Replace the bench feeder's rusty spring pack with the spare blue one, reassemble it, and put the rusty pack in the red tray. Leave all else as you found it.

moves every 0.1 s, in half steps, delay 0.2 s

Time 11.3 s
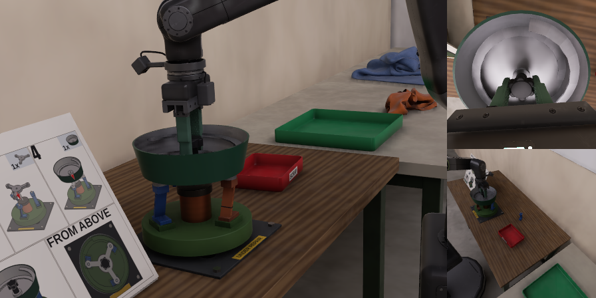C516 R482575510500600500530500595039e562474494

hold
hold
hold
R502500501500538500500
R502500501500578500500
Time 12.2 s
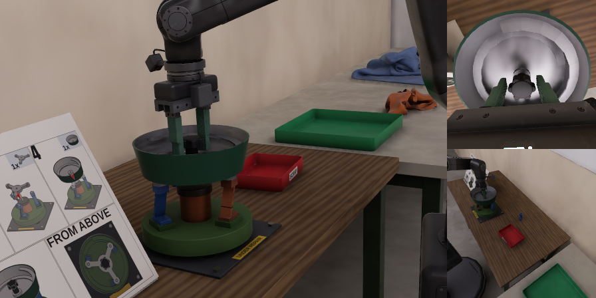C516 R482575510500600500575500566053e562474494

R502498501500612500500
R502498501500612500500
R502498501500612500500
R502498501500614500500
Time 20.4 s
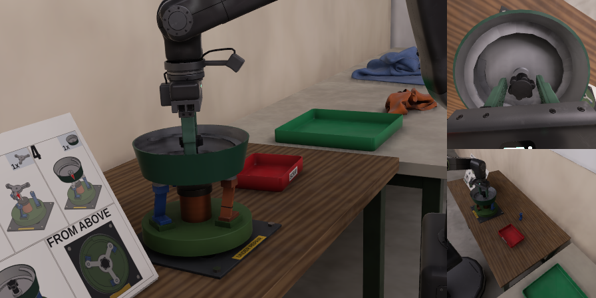C516 R482575510500600500488500401052e563474494

R503498499500612500500
R503498499500612500500
R502498501500612500500
R502498501500612500500
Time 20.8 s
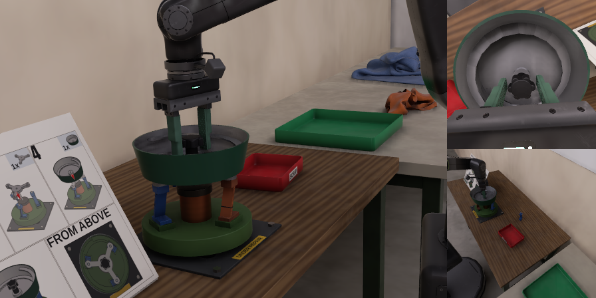C516 R482575510500600500418500442052e563474494

R502500501500614500500
R502500501500612500500
R502498501500602500500
R503498499502586501460
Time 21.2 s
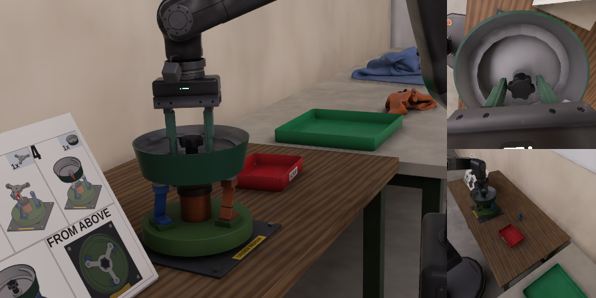C516 R482575510500600500402500522052e563474494

R503498499502554501460
R502498501500524500460
hold
R502500501500500500460
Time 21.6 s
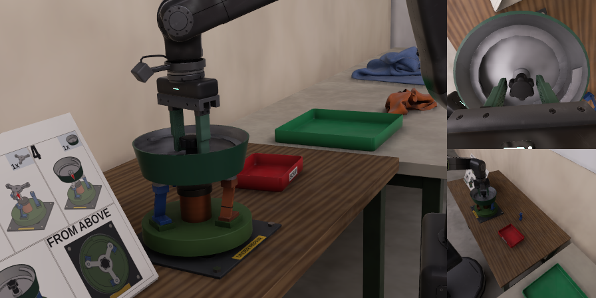C516 R482575510500600500433500574052e563474494

R502500501500500500490
R502500501500500500490
R502500501500500500490
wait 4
R502500501499458502500
R502500501499418502500
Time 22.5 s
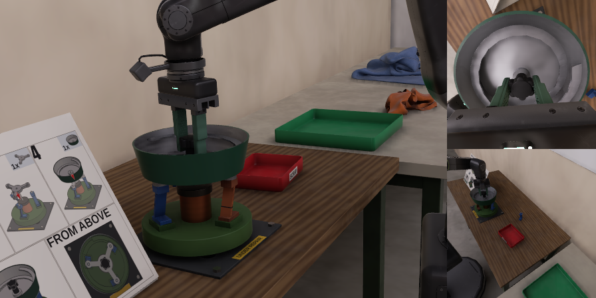C516 R482575510500600500435500576039e562474494

R502500501500398500500
R502500501500390500500
R502500501499388502500
R502500501500388500500
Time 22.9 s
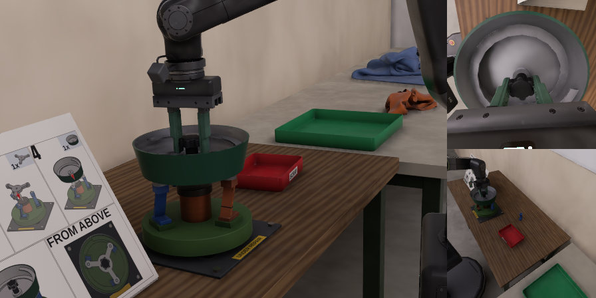C516 R482575510500600500404500527039e563474494

R502500501500386500500
R502500501500386500500
R502500501498388499500
R502500501498388499500
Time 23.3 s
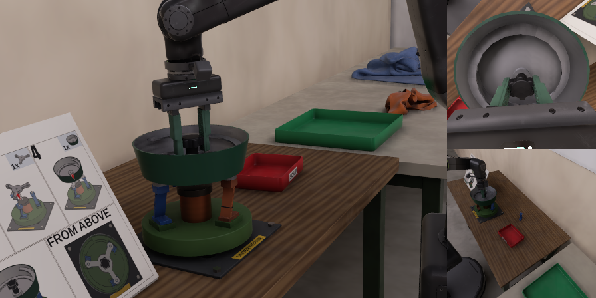C516 R482574510500600500416500446039e563474494

R502500501498388499500
R502500501500386500500
R502500501500386500500
R502500501500388500500
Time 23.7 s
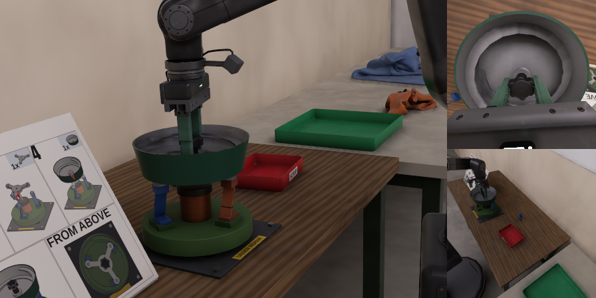C516 R482574510500600500483500402039e563474494

R502500501500388500500
R502500501500386500500
R502500501500386500500
R502500501500388500500
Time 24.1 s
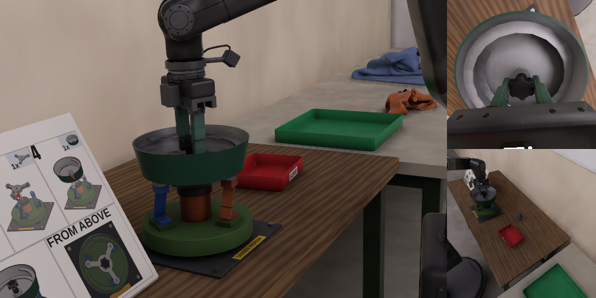C516 R482574510500600500561500421039e563474494

R502500501500388500500
R502500501500388500500
R502500501500386500500
R502500501500386500500
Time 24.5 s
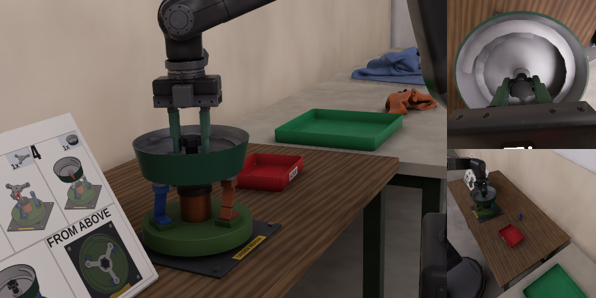C516 R482574510500600500600500492039e563474494

R502500501500388500500
R502500501500390500500
R502500501500398500500
R502500501500412500513
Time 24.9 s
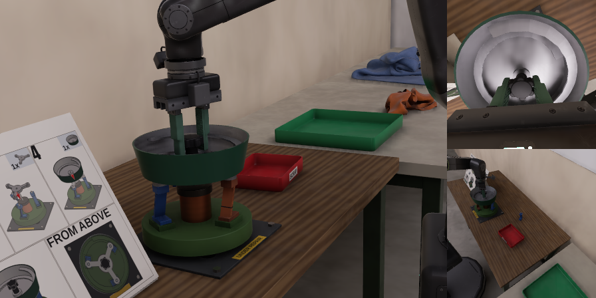C516 R482574510500600500573500569039e563474494

R502500501500446500500
R502500501500476500500
hold
hold
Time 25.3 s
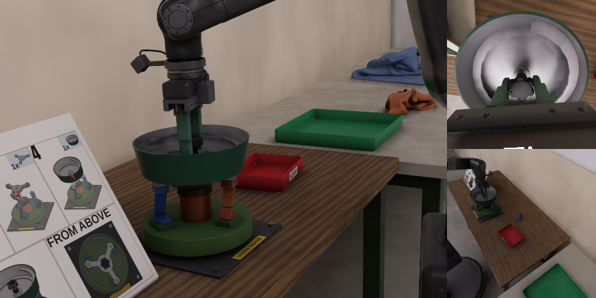C516 R482574510500600500529500596050e563474494

hold
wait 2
R503498499500540500500
R503498499500580500500
R502498501500602500500
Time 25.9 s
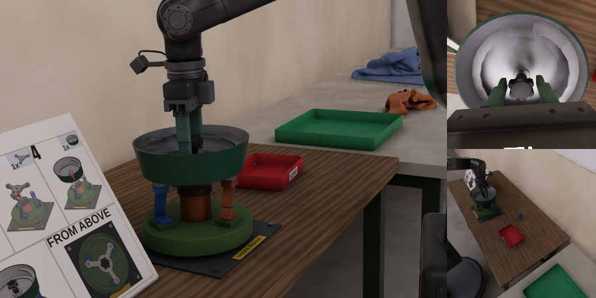C516 R482574510500600500527500596052e563474494

R502498501500608500500
R502498501502612501500
R504498501502612501500
R504498499500612500500
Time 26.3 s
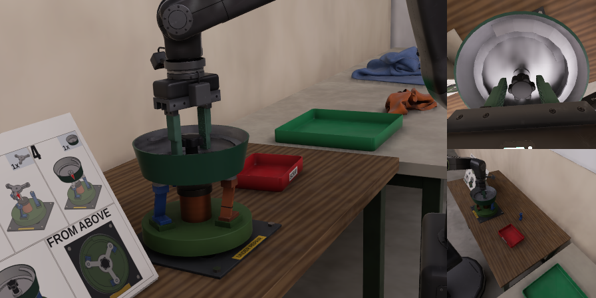C516 R482574510500600499582500557052e563474494

R502498501500612500500
R502498501500612500500
R502500501500614500500
R502500501500614500500
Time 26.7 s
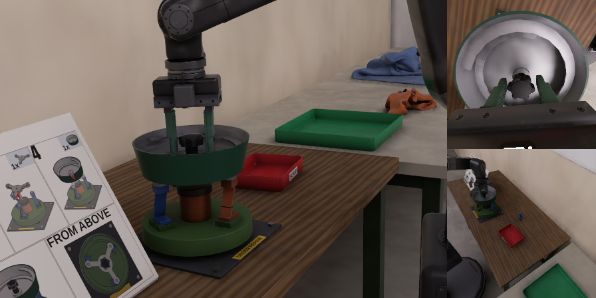C516 R482574510500600500598500478052e563474494

R502498501500612500500
R503498499500612500500
R503498499500612500500
R502500501500612500500
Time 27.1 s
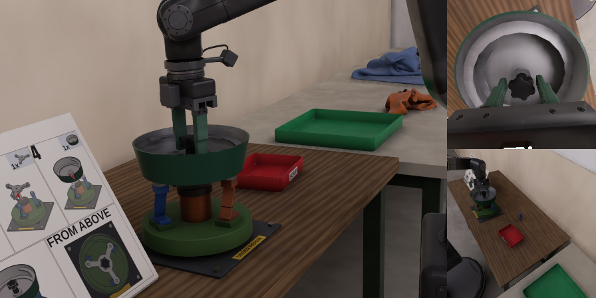C516 R482574510500600500549500413052e563474494

R502498501500612500500
R502498501500614500500
R503498499500614500500
R503500499500612500500
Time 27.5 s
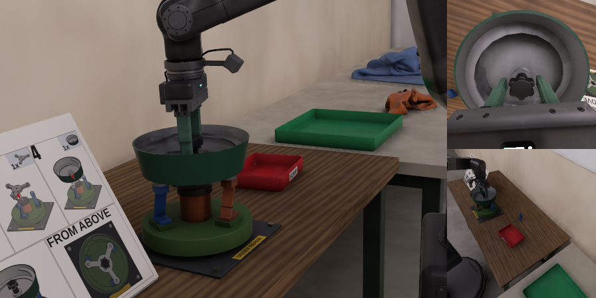C516 R482574510500600500469500405052e563474494

R502500501500612500500
R504498501500612500500
R504498501502612501500
R502498501502612501500
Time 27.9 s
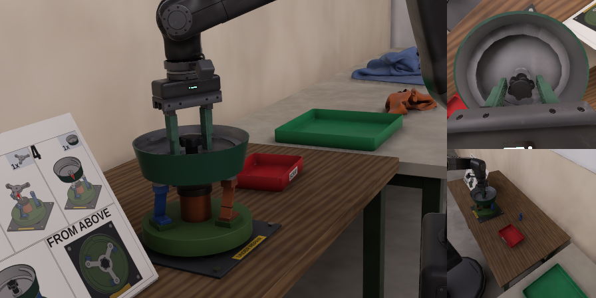C516 R482574510501600500409500459052e562474494

R503498499499612502500
R502498501499600502500
R502498501500584500460
R502500501500552500460
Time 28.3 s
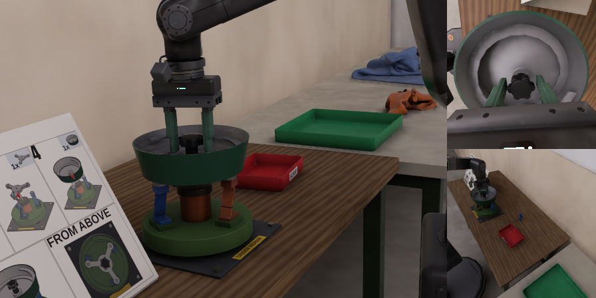C516 R482574510500600500408500540052e563474494

R503500499500522500460
R503498499500506500500
R502498501500502500461
R502498501500500500500
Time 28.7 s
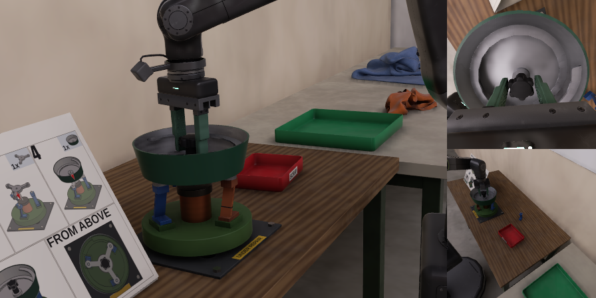C516 R482575510500600500432500574039e563474494

hold
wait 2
R502498501500460500500
R502498501500420500500
R502498501500398500500
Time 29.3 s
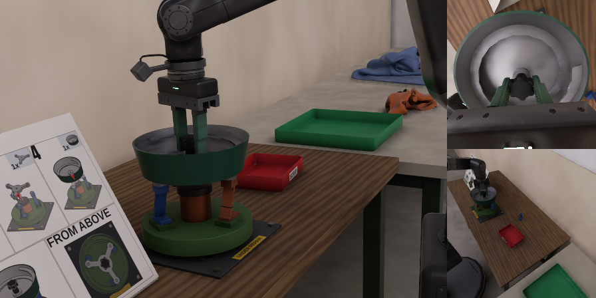C516 R482575510500600500431500572039e563474494

R502498501500392500500
R502498501500388500500
R502498501500386500500
R502498501500386500500
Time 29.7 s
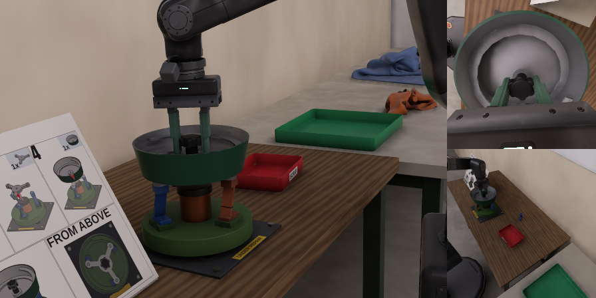C516 R482574510500600500400500505039e563474494

R502498501500388500500
R502498501500388500500
R502498501500388500500
R502498501500386500500
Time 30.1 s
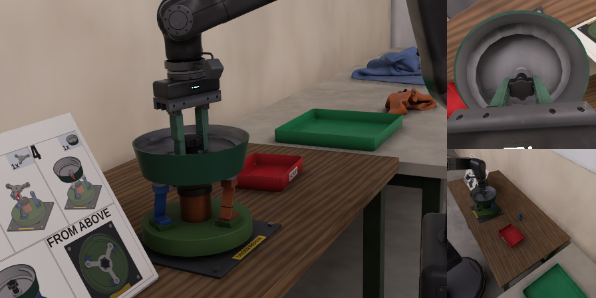C516 R482574510500600500429500429039e563474494

R502498501500386500500
R502498501500388500500
R502498501500388500500
R502498501500388500500
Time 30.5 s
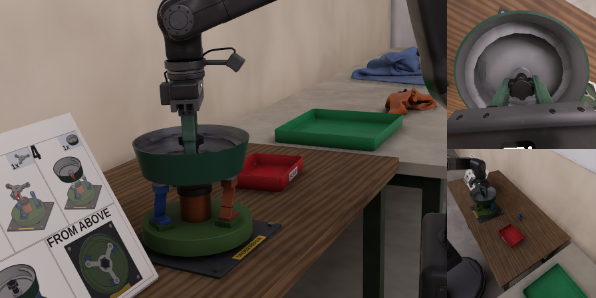C516 R482574510500600500505500400039e563474494

R502498501500386500500
R502498501500386500500
R502498501500388500500
R502498501500388500500
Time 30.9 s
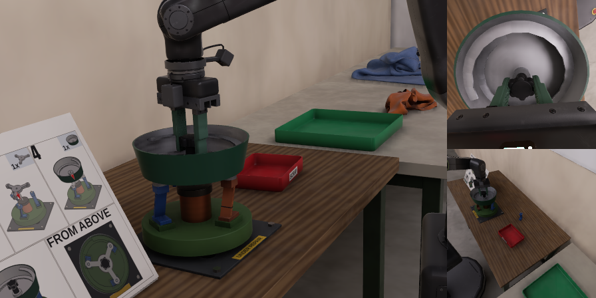C516 R482574510500600500578500437039e563474494

R502498501500388500500
R502498501500386500500
R502498501500386500500
R502498501500388500500
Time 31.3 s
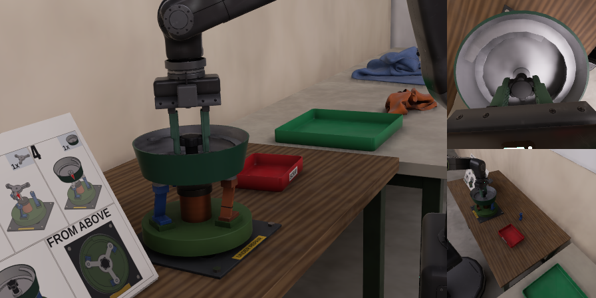C516 R482574510500600500599500515039e563474494

R502498501500390500500
R502498501500400500500
R502498501500416500514
R502498501500448500500
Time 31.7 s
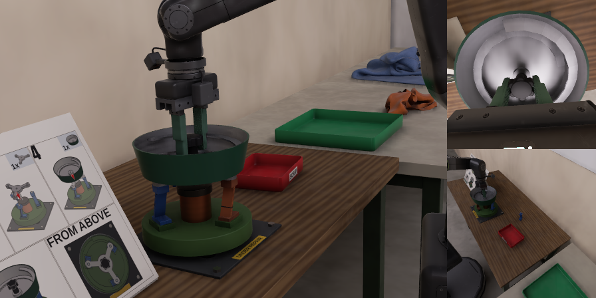C516 R482574510500600500557500582039e563474494

R502498501500478500500
R502498501500494500500
R502498501500498500500
hold
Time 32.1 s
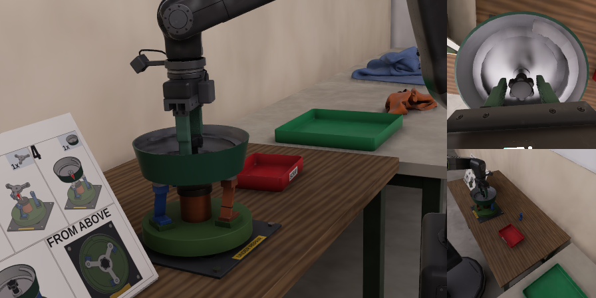C516 R482574510500600500527500596053e563474494

hold
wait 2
R503498499500540500500
R503498499500580500500
R502498501500602500500
